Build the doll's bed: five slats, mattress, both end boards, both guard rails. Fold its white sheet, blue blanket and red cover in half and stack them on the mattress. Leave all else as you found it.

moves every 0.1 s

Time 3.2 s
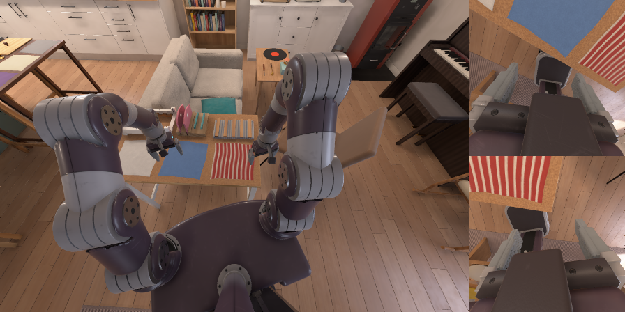C559 R529661344500600501595500530094e531542311 L424656346500600501595500530094e433551296

R500499499 L500499499
R500499497498500499500
R501499493496500499500
R502499488492500498500
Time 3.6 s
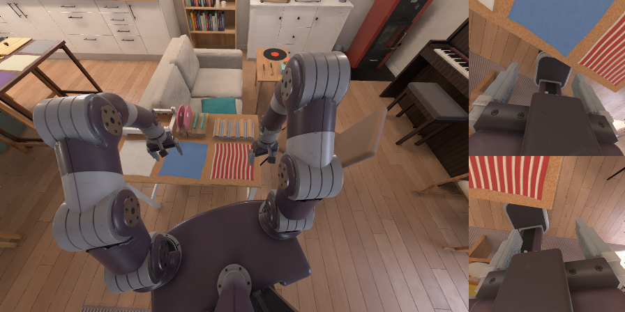C559 R529661342501600496596500530094e530542311 L424656346500600501595500530094e433551296

R504498483488500496500
R504497481486500495500
R504498480486500495500
R503498481486500495500
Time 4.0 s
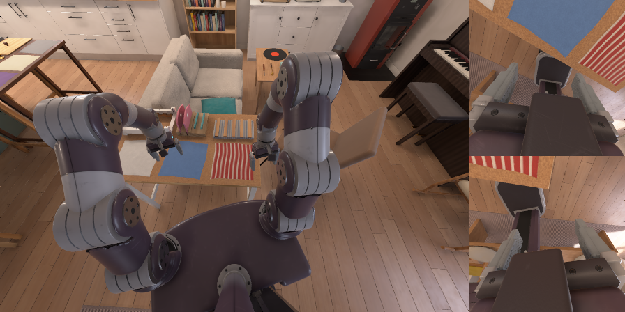C559 R530660334508597477596499530094e529543314 L424656346500600501595500530094e433551296

R504497480485500495500
R504497480485500495500
R503497481486500496500
R503497483487500496500
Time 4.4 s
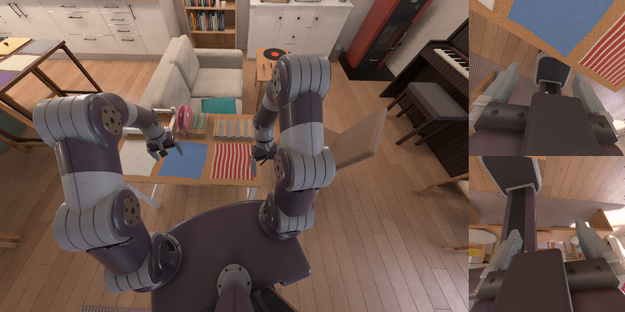C559 R532659326514589457596500530094e528546318 L424656346500600501595500530094e433551296

R503498487490500497500
R502499491494500498500
hold
hold
hold
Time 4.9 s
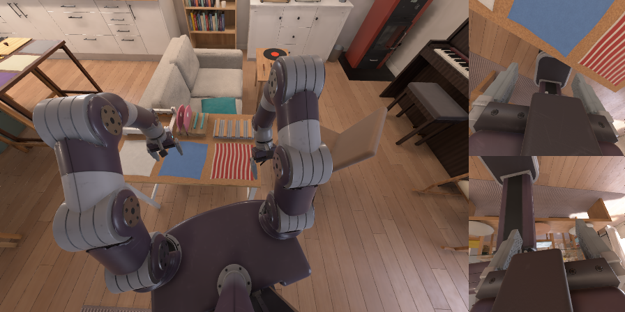C559 R532659324516585450595499530094e527548321 L424656346500600501595500530094e433551296

hold
hold
R499499498
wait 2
R500499500
R498498502503500501500 L497498496501500500500
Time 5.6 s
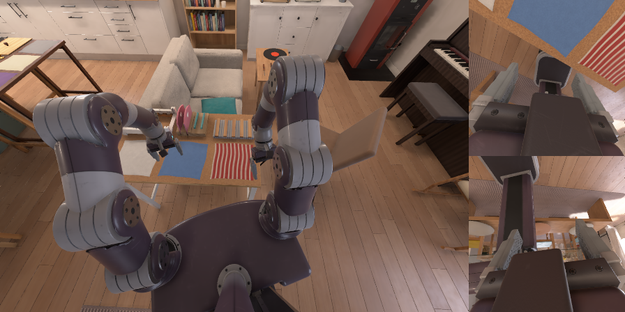C559 R532659323516585450596499530094e527548321 L424656346500600501595500530094e433551296

R495498506506500502500 L494497492503500501500
R492498510510500503500 L490495488504500501500
R490497513513500504500 L486494485505500502500
R488496514515500505500 L485493485505500502500
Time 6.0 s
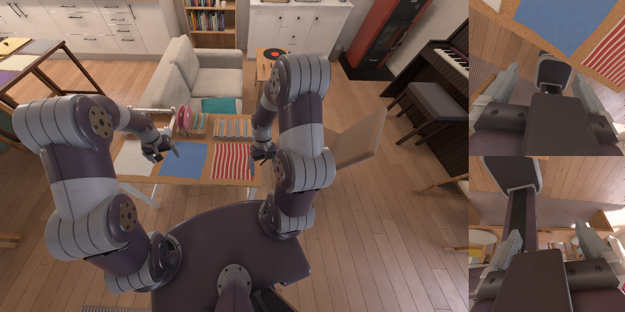C559 R529658328512592462595499530094e527545316 L419654342498600506595500530094e432547291

R488496515515500505500 L485493484505500502500
R488496516514500505500 L486494484505500502500
R488496515514500505500 L486494485505500502500
R488496515515500505500 L485494485505500502500
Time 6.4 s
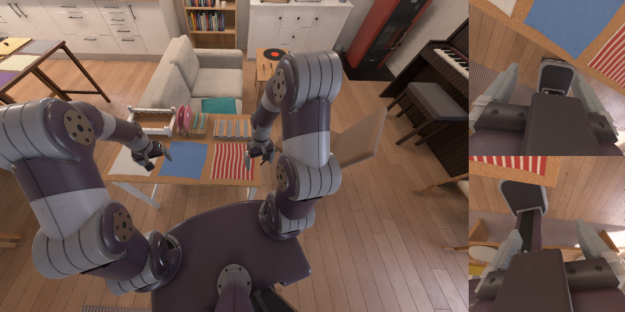C559 R525657334507598480596500530094e527541310 L414652336496599513595500530094e431543283

R489496515515500505500 L485493484505500502500
R489495516515500505500 L486493484505500502500
R488495516515500505500 L486493484505500502500
R488495516515500505500 L485493485505500502500
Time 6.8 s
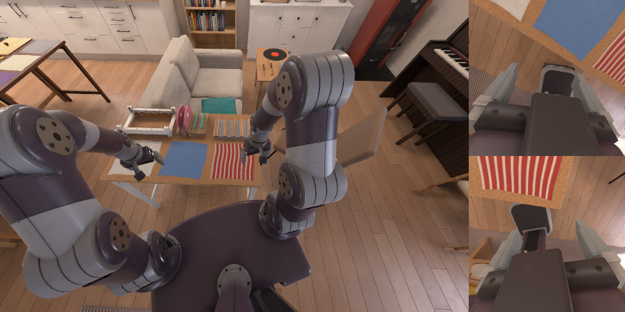C559 R519655342499600504596500530094e527538304 L407649330493597522596500530094e429540276

R488495515514500505500 L485493485506499502500
R488494515514499505500 L485493485506499502500
R488494515514499505500 L487494485505500502500
R491495512512500504500 L489494487504500501500
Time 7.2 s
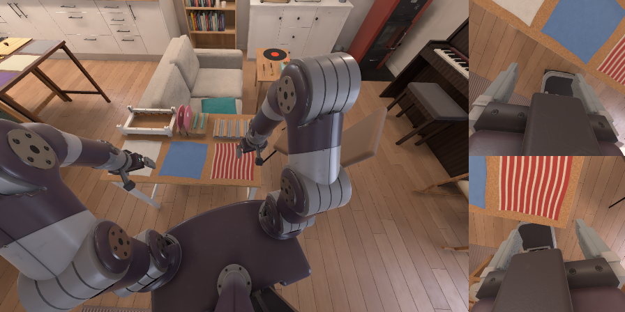C559 R514653349492597524595500530094e527538300 L401647324490595530595500530094e429538269

R494496508509500503500 L492496490503500501500
R497497504505500502500 L495498495
R499498501 L499499498
hold
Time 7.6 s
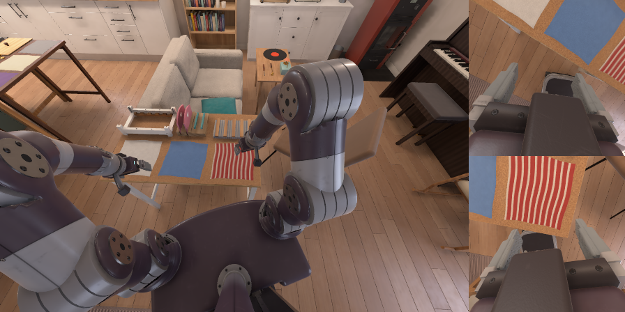C559 R512652352490594533595500530094e527538298 L398646321490594533595500530094e429538266

hold
hold
B504503497
B510509493
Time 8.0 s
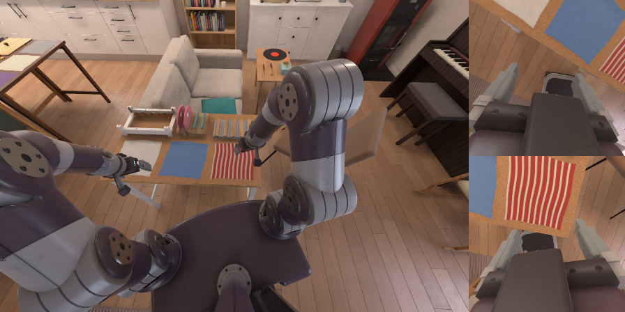C559 R512652352489594533595500530094e526538298 L398645321489594533595500530094e429538266

B518517488
B525523483
B532529478
B537533475
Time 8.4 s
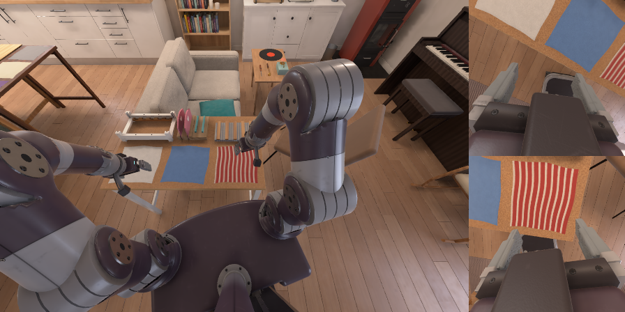C559 R512652352489594533595500530094e526538298 L398645321489594533595500530094e429538266

B542538471
B546542468
B550544466
B552545465
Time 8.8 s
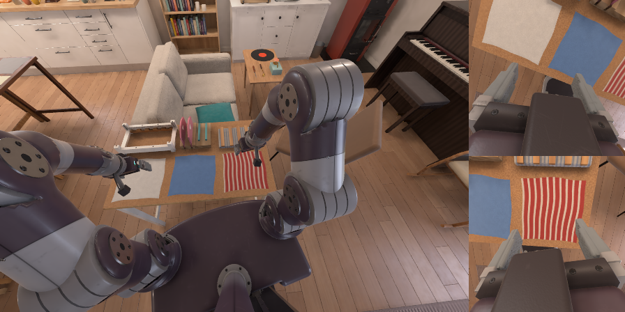C559 R512652352489594533595500530094e527538299 L398645321489594533595500530094e429538266

B552546465
B552546465
B550544466
B548543467
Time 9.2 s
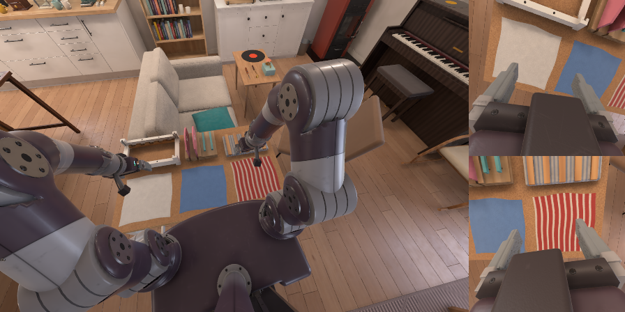C559 R512652352490594533595500530094e525538299 L398646321490594533595500530094e427538268

B543539470
B539535473
B533530478
B527524482
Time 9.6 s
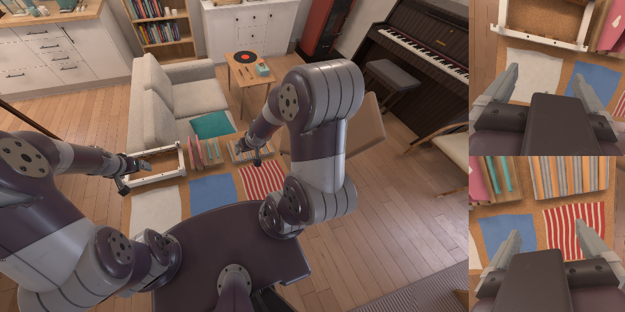C559 R512652351490594532595500530094e528538297 L399646321490594533595500530094e431538265

B520518486
B513512491
hold
hold
